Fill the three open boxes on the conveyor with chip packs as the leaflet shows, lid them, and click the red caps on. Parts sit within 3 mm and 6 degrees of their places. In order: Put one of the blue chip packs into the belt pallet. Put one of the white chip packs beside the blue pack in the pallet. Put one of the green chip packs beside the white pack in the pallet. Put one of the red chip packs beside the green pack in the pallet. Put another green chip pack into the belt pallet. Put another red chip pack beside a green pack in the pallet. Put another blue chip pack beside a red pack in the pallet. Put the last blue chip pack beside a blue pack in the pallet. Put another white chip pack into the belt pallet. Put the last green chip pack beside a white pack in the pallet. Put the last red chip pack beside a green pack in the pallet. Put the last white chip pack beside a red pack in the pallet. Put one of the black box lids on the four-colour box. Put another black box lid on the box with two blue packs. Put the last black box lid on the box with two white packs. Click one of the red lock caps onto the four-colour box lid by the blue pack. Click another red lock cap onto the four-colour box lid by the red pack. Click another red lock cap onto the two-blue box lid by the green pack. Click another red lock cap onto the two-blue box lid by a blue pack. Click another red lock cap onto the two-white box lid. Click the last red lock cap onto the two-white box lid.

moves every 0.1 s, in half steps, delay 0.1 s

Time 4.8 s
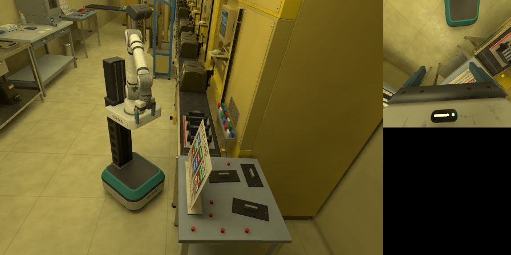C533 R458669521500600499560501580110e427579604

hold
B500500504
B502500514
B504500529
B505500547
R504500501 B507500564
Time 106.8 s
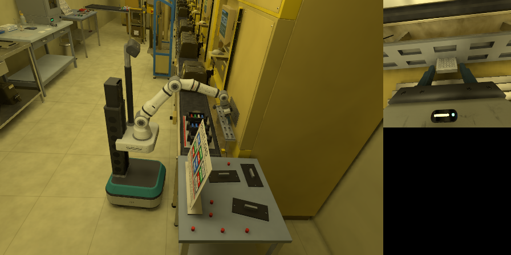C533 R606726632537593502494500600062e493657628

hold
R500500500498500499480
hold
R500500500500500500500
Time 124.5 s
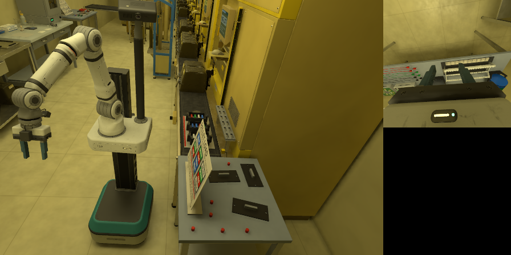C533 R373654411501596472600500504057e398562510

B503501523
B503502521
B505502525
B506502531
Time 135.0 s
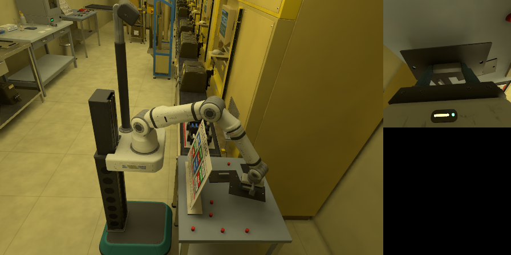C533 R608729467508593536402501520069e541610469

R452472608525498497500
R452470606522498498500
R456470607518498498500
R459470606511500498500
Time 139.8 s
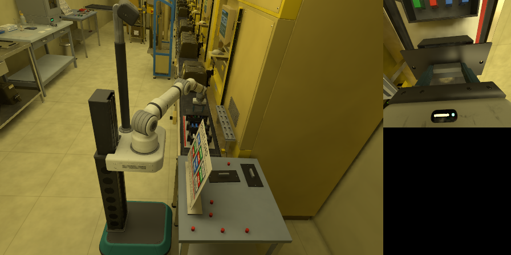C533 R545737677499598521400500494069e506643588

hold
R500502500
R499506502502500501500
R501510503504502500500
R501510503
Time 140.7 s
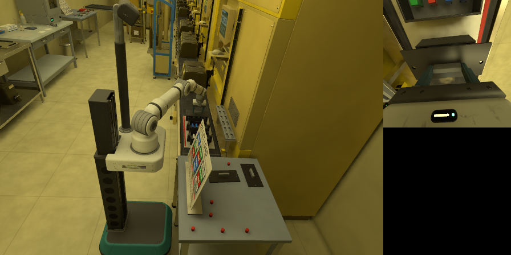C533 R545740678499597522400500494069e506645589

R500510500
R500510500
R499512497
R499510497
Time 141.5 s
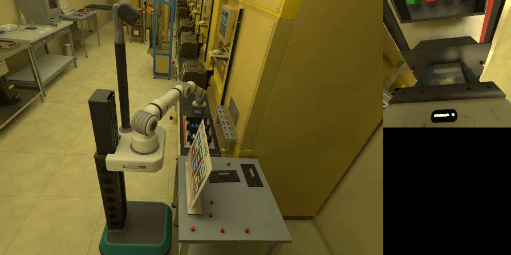C533 R545743677499598522400500494069e506648589

R500498500
hold
hold
hold
R500500500500500500521
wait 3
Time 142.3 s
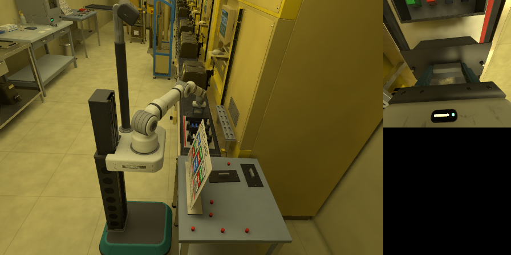C533 R545743677499598522400500494079e506648589

hold
hold
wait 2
R500482500
R501462498500500500503
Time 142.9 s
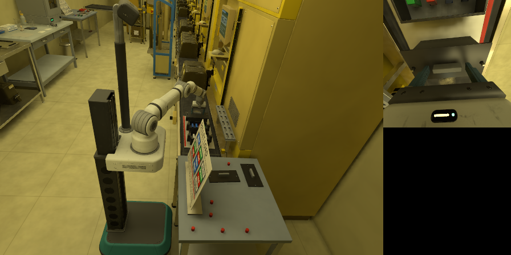C533 R545743677499598522400500494090e506647589

R504436491500502500500
R505426476500506500496
R512432453498512499500
R518454426496518500490
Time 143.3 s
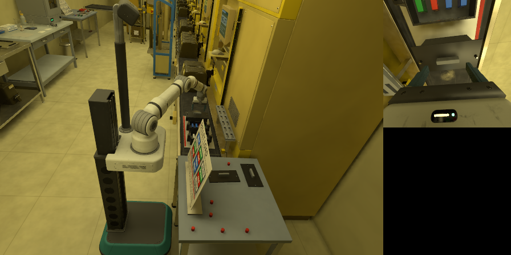C533 R546729673500597522400500499088e506632586

R523478406496522500500
R525492396496526500496
R526500390496528500500
R526502390495528502497
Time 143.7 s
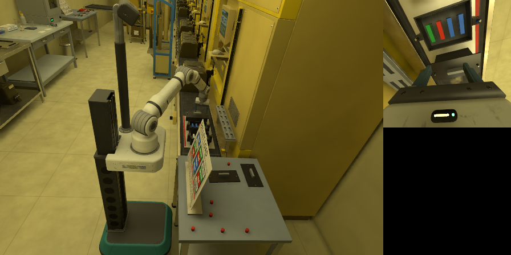C533 R551726655503598520401500514079e508619579

R526502390495526502500
R527500392495526502496
R525500392496526500500
R525502392496528500497
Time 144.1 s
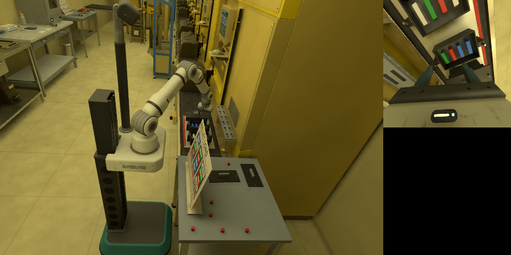C533 R557727630506599516406500535072e512605567

R526502390495528502500
R527500391495528502496
R527500392495526502500
R525500392495526502497
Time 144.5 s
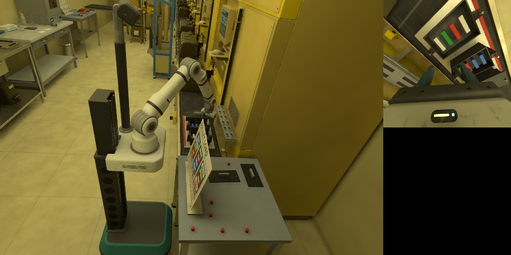C533 R563727607507599512415500552065e516599557

R525502392495526502500
R525502392495528502496
R525500392497528503500
R525500392497528503497
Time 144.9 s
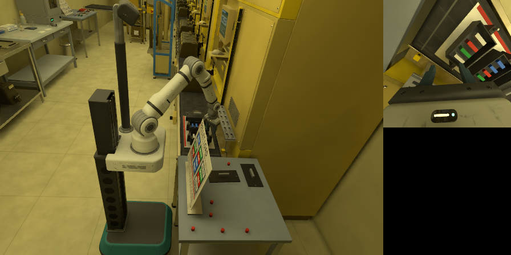C533 R568728585507599508427500568058e520594547

R525502392497526503500
R525502392495526502496
R525502392497526503500
R525500392497528503497
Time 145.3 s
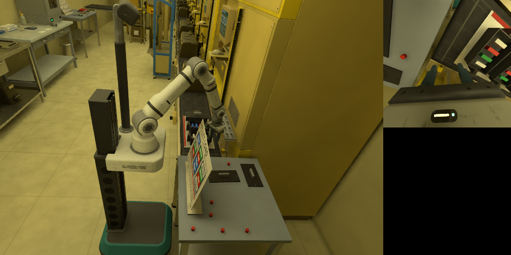C533 R573728563506600505441500580051e525592535

R525500392497528503500
R523500391497526503496
R524502394497526503500
R524502394497528503497
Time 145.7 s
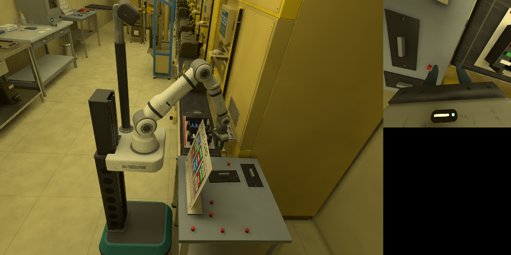C533 R579728540505600503457500590044e529591523

R524502394498528506500
R524500394499526504497
R524502394499526504500
R525508398497526503500
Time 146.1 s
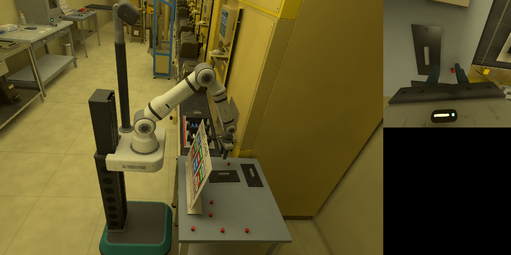C533 R584729518502600501475499597038e533592511

R519526417497522503500
R512544440499516502500
R507548466
R504538484500504500503
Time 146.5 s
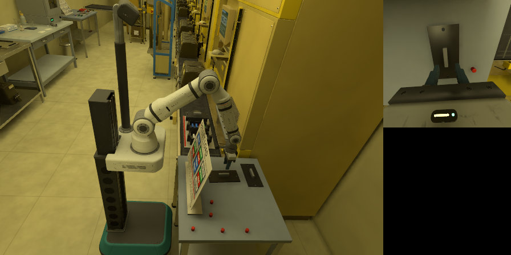C533 R587736505500600501487499599038e539598503

R501520498498500499500
R499508502498500499495
hold
hold
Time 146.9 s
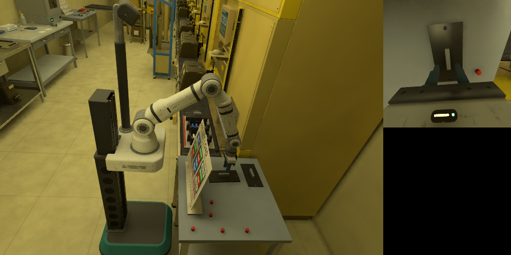C533 R587739504500600500488500599036e540600503

hold
hold
R497514501
R497532503
R497550503499498502500
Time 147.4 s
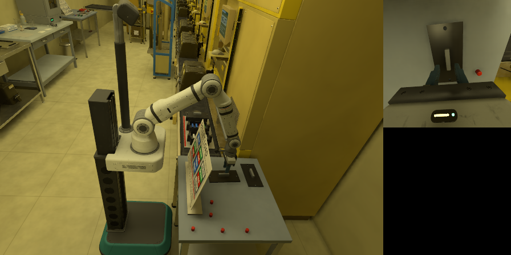C533 R587742505500600500488500599036e542602503

R497556503
R495550502
R497536501
R500518500
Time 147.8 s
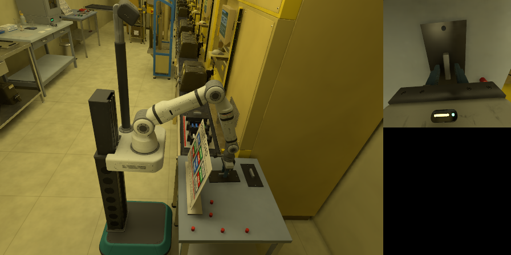C533 R586752505499600500487500599036e547609504

hold
hold
R498498499500500500464
hold
R500500500
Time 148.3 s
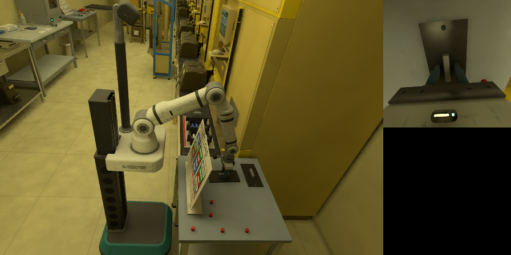C533 R586753505500600500487500599033e547610504

hold
hold
hold
hold
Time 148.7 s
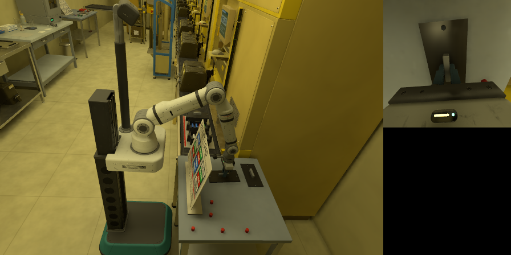C533 R586753505499600500487500599013e547610504

hold
R500480500
R499458502
R498430510501500498500
R492414525
R484420552501500496500
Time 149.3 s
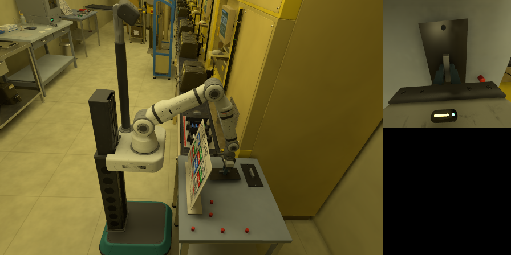C533 R586743507500600500487500599013e541600505

R479440577500500496500
R471462596500500494500
R470474604500500494500
R470478606502500494500
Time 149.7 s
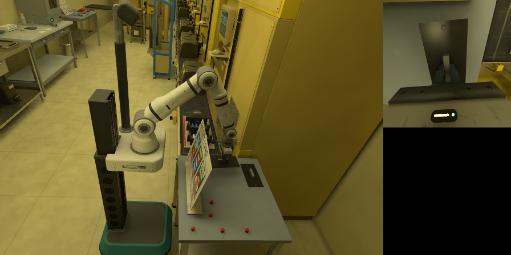C533 R581732523504600500487501599013e532592516

R471478607502500494500
R470478606502502494500
R469480608
R469482608501502496500
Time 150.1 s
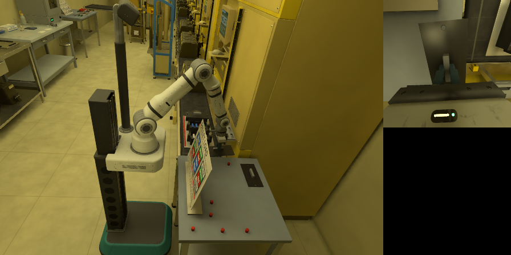C533 R575727545508600501488500599013e525589528

R471486609
R469490608499502502500
R467492607500502504500
R467494607500502506500
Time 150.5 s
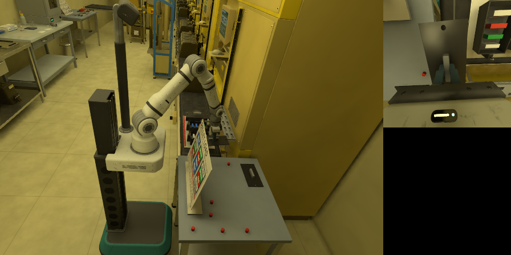C533 R568725568508600500489501599013e519589541

R469496608500502506500
R468500610501504509500
R468500610502504507500
R468498610500502506500
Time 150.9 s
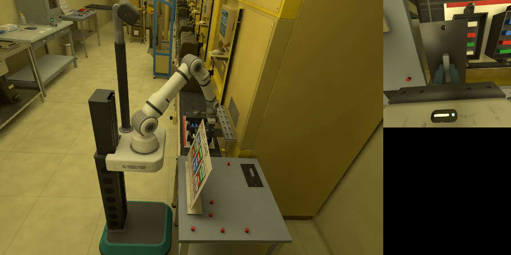C533 R561725590503600500492500600013e515594552

R468496610500502504500
R468496610
R471494609
R471492609502500501500
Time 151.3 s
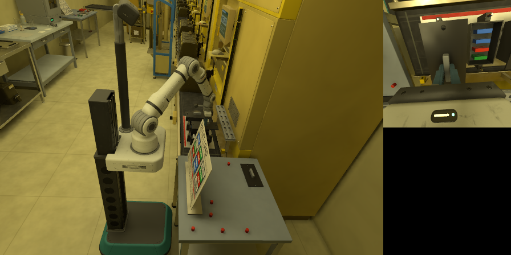C533 R555724613501600500493500600013e511601563

R471494607
R474504599
R478520586500502500500
R484544558
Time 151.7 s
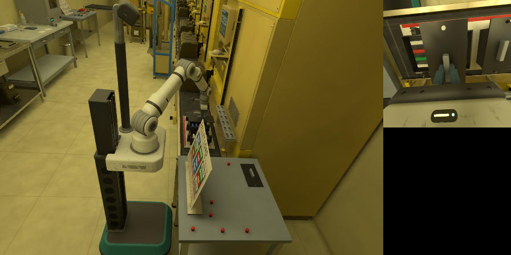C533 R549724634500600500493500600013e508610574

R492560531
R498558512
R501544503
R500522500
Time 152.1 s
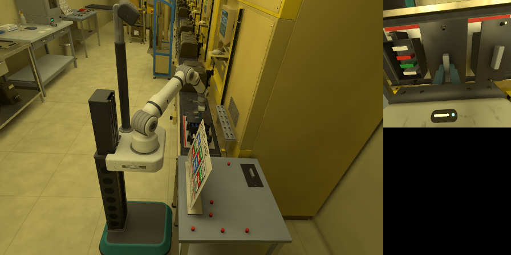C533 R547735640500600500494500600013e509619578

R499508497
hold
hold
hold
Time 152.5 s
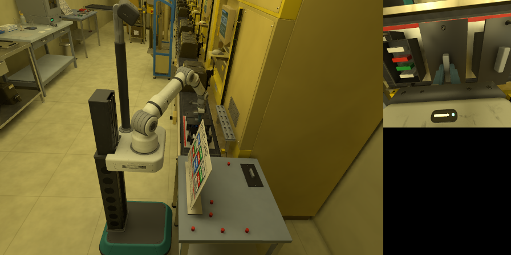C533 R547737640500600500494500600013e509620579

R500502500
R500508500
R500512500501500503500
R500510500
R501510498
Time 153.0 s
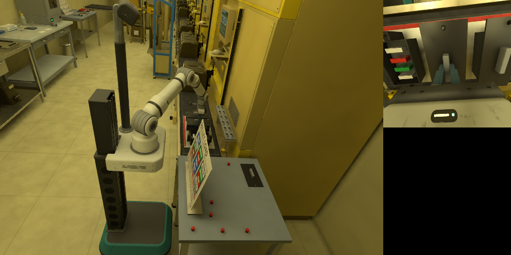C533 R547739640499600500494500600013e510621579

R501510498
R500512500
R500512500
R500510500
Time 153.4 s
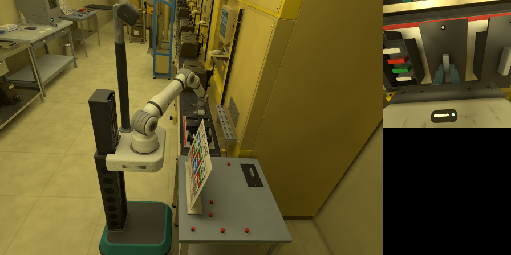C533 R547742640499600500494500600013e510623580

R500510500
R500510500
hold
hold
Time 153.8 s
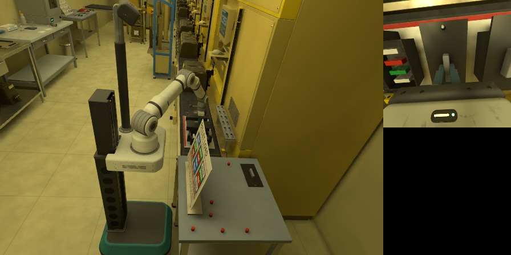C533 R547744640499600500494499600013e510624580

hold
R500500500500498500523
hold
R500500500500500500500
hold
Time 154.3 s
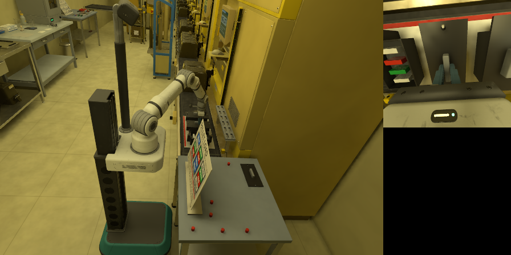C533 R547744640499600500493500600023e510625580

hold
hold
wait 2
R500482500
R498460499
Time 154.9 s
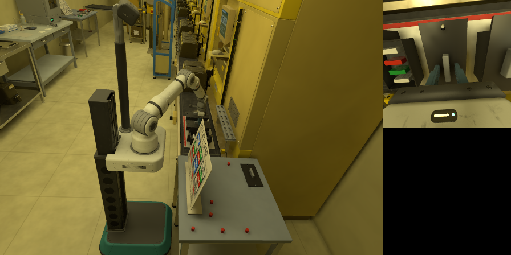C533 R547744640499600500494500600036e510624580

R498432499
R498422493
R502434477499506502500
R505458453500512504500
